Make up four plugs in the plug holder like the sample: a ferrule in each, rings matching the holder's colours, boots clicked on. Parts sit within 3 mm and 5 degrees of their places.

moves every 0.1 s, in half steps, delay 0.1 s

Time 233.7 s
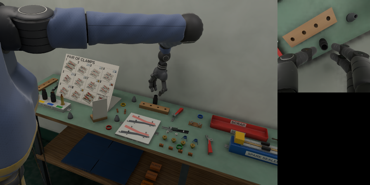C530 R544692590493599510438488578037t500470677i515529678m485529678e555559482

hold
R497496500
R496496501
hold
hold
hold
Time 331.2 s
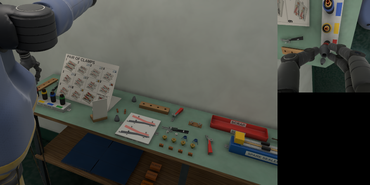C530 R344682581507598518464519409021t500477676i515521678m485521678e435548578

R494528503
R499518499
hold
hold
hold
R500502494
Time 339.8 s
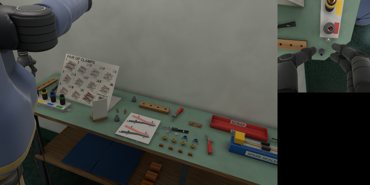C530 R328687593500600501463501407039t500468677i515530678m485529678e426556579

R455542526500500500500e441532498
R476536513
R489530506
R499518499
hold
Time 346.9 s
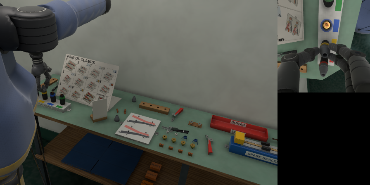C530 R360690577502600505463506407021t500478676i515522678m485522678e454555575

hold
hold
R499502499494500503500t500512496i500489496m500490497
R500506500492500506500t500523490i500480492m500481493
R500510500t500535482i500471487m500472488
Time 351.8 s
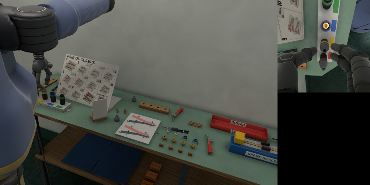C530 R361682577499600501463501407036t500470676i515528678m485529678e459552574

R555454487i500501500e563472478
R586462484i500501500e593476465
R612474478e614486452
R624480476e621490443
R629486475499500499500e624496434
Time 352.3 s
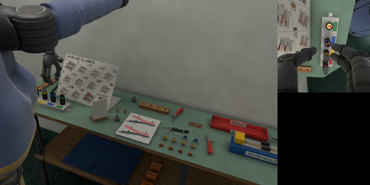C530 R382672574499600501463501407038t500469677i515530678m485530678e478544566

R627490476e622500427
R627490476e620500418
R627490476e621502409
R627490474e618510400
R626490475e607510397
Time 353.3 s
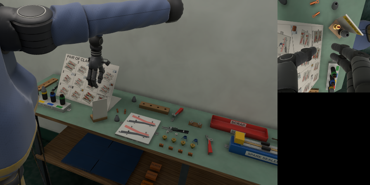C530 R452668563499600501463500407038t500469677i515530678m485530678e539546514

R629490498
R626492509
R618490526
R608490542
R585490559
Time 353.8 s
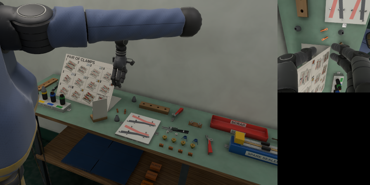C530 R486666565499600500463500407038t500469677i515530678m485530678e553553486

R566494570
R549502582
R537514582
R529534573
R523556562e472488560
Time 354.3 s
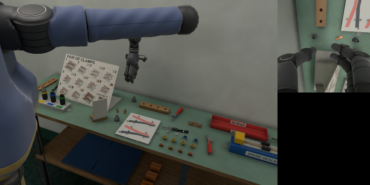C530 R502668585499600500463499407038t500469677i515530678m485530678e551553491

R517580548
R513594535
R507596518
R501584510
R497560503
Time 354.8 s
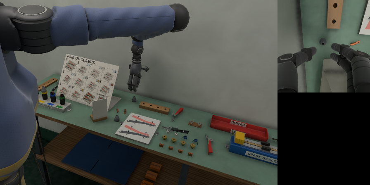C530 R507691595499600499463499407038t500469677i515530678m485530678e545554505

R496540499e492524514
R497520497e497522509
R497504497
hold
hold
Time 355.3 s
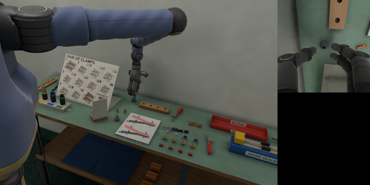C530 R507699596499600500463500407038t500469677i515530678m485530678e543558508

hold
hold
hold
R497496500
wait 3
R500514497
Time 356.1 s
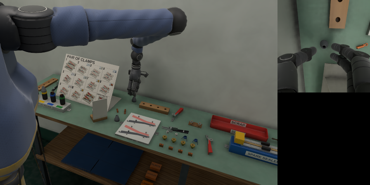C530 R506699596499600500463500407038t500469677i515530678m485530678e543558508

R499532499
R499544499
R499546499
R499538499
R499524499501500499500
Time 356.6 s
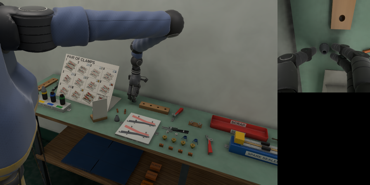C530 R507710596499600500463500407038t500469677i515530678m485530678e541562512

R497510497
hold
hold
hold
Rt500505500i500496500m500495500
hold
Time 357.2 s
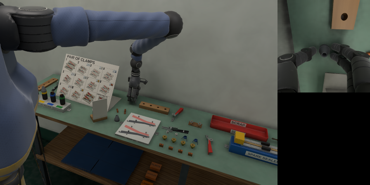C530 R506713596500600500463500407038t500469677i515530678m485530678e540563513

R500498497t500505500i500496500m500495500
Rt500505500i500496500m500495500
Rt500505500i500496500m500495500
Rt500505500i500496500m500495500
Rt500499500i500496500m500499500
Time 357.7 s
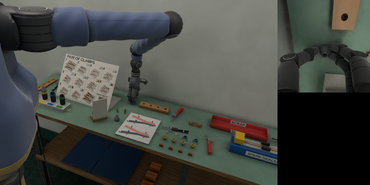C530 R507713596500600500463500407025t500476677i515524678m485523678e540563513

Ri500496500m500500499
R499496499t500504499i500499500m500497499
Rt500509497i500498499m500494498
Rt500510497i500498499m500493498
Ri500496498
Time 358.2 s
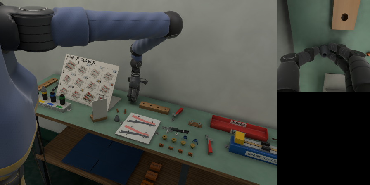C530 R507713596500600500463500407023t500477677i515522678m485522678e540563513

R497490497
R497478497m500493498
R499470499
R499466499
R499472499e499488504
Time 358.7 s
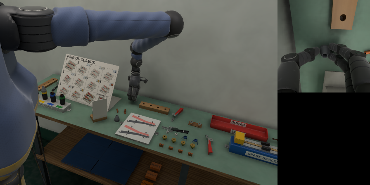C530 R507710596500600500463500407022t500478676i515522677m485522678e541562511

Re496492507
hold
hold
hold
R497472497
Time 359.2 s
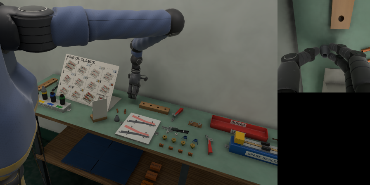C530 R507707596500600500463500407022t500478676i515522677m485522678e541560511

R497446494
R494416486i500495499m500492498
R491398477t500509497
R488396466t500510497i500494498m500491497
R484408453
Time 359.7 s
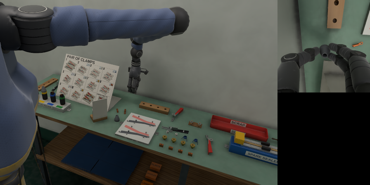C530 R506691594500600501463501407021t500478676i515522678m485522678e546556503

R478430439
R474450427500500500500m500491497
R468470415
R460486410500500500500
R441496420501500499500
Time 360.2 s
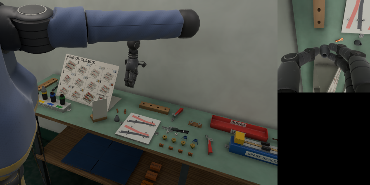C530 R501674577500600502463502407021t500478677i515521677m485522678e553556487

R422498431501500499500
R398498450503500500500
R378498464503500500500
R368498477503500500500
R364498490503500500500
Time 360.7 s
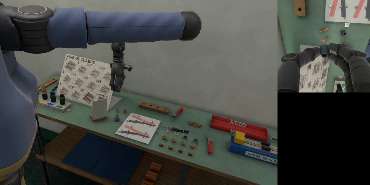C530 R478674562502600506463506407021t500478677i515521677m485522678e553557488

R366498500504500501500e440468615
R366498505506500500500e429460624
R364494510506498500500
R363496511504498499500
R371496514504500501500
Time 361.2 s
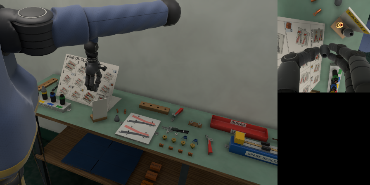C530 R442674562503599510464511407021t500478677i515521677m485522678e535551521

R373498512504500501500e400494607
R374498511506500500500e390496603
R370498512e382498597
R370502512503500500500e382506586
R370500515504500501500e376502577
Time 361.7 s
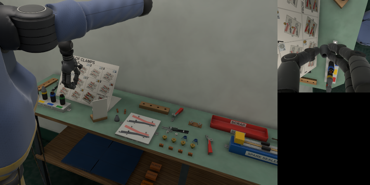C530 R408675566504599514464515408021t500478677i515521677m485522678e504549552

R378510512506500500500
R395516509
R422526508
R451536502
R475538500
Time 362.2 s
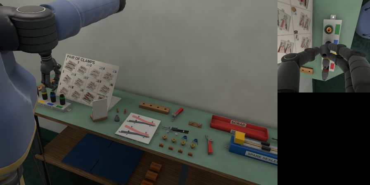C530 R379679570505598517464517409021t500478677i515521677m485522678e472551569

R492534500e493522504
R497520497e501512501
Re507508499
R497498497
hold
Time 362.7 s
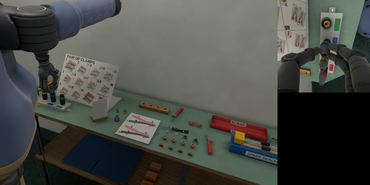C530 R375686570504598517464517408021t500478677i515521677m485522678e468556571

hold
hold
R500498497
hold
R500498497
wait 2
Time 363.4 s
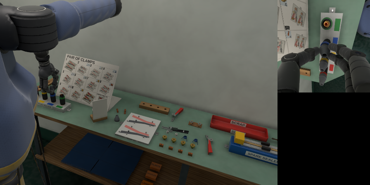C530 R376686570504598517464517408021t500478677i515521677m485522678e468557571

R497504497504500499500
R496508496507500499500
R497508494
R499504499501500499500
hold
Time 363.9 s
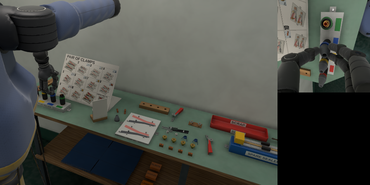C530 R375688570504598520464520409021t500478677i515521677m485522678e467558571

R500498503
R500500503
R500502500496500501500
R500504500486500506500
R501502501480500509500
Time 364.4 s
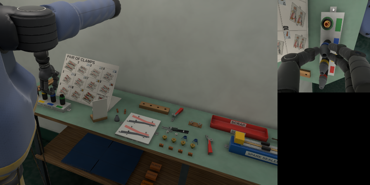C530 R376689570504598517464517408021t500478677i515521677m485522678e467559571

R500500500486500506500
hold
hold
hold
hold
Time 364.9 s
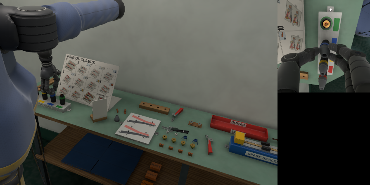C530 R376690571501600509463509407021t500478677i515521677m485522678e473560569

R500502500494500503500t500513495i500492498m500488496
R500506500492500506500t500524489i500483494m500479492
R500510500493500504500t500536481i500474489m500470486
R499512499i500474489m500470486
R497514497m500470486
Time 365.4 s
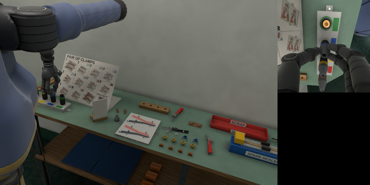C530 R376691571498600504463503407018t500480676i515520677m485521677e476561568

R497522497
R500526497t500535481i500474489m500472488
R499530496
R499534496
R499534496e500518500
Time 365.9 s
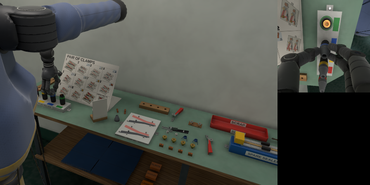C530 R376692571498600505463504407018t500479675i515520676m485520677e476562568

R499534496
R499532496
R499520496
R499506496
R499496496
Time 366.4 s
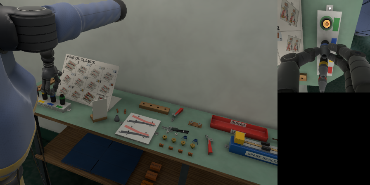C530 R376692571498600504463503407018t500480675i515520676m485520677e475562568

R499486496
R497482494
R497484494t500529486i500476490m500474489
R499490496t500524490i500480493m500478492
Ri500481493
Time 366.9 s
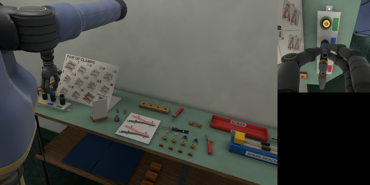C530 R376690571498600504463503407018t500481675i515521677m485521678e476560568

R499496499
hold
R497498497
R497502497m500478491
R499506496
R500506497
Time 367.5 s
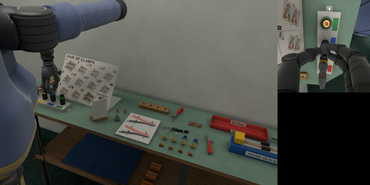C530 R376690571498600504463503407018t500480676i515521677m485521678e476560568

R499502499t500528487i500478491m500475490
R497500497t500531484i500475489m500473488
R497498497t500534481i500473488m500470486
Rt500530485i500476490m500474489
Rt500524489i500480492m500478491
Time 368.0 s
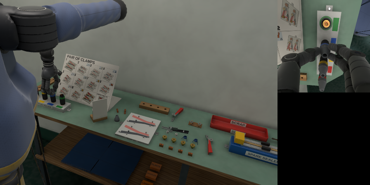C530 R376691571498600504463503407018t500481675i515521677m485521678e476561568

Rt500518493i500485495m500483494
Rt500506497i500495498m500494498
Rt500499500i500501500m500501500
Rt500499500i500502500m500502500
Rt500498500i500503500m500503500
